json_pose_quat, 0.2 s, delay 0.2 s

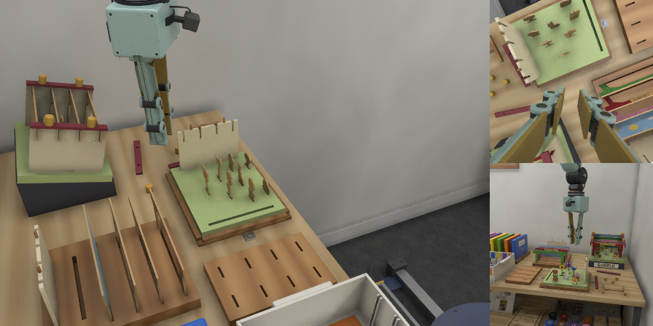R 779 -444 195, -1 0 -100, 51 86 0, 25. Base. Camera 921 273 639, -32 -74 -59, -92 40 1
{"arm": {"position": [0.779, -0.444, 0.195], "rotation": [0.006, -0.262, -0.965, 0.001], "gripper": 0.025}, "base": [0.000, 0.000, 0.000]}

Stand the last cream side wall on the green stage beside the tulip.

{"arm": {"position": [0.849, -0.397, 0.194], "rotation": [0.003, -0.402, -0.916, 0.000]}}
